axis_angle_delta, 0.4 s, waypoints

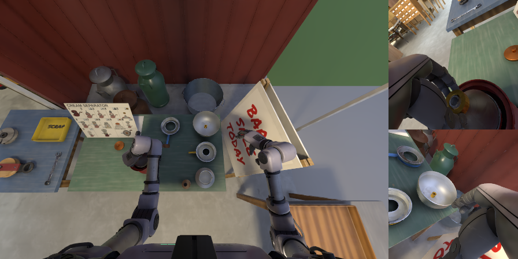R 400 -279 285, 0 0 -100, 87 50 0, 96, tips 15 -12 123, 26 105 124, 5 106 125, -16 106 122, -40 102 103. L 340 348 211, 0 0 -100, 43 -90 0, 36, tips 15 -21 125, 23 -72 125, 5 -72 125, -11 -40 66, -27 -38 59. Base. Head 0 69. Camera 216 0 987, 36 0 -93, 0 -100 0

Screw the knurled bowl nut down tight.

right position: 0.0 0.0 0.0; thumb: 0.0 0.0 0.0; index: 0.0 0.0 0.0; middle: 0.0 0.0 0.0; ring: 0.0 0.0 0.0
left position: 0.0 0.0 0.0; rotation: 0.00 0.03 -1.00 6.6; gripper: 1.9; thumb: 0.1 -1.7 -0.4; index: -0.1 0.8 -0.2; middle: 0.0 0.7 -0.2; ring: 0.0 0.0 -0.2; little: 0.0 0.0 -0.2
base: 0.0 0.0 0.0
head: -0.2 0.0
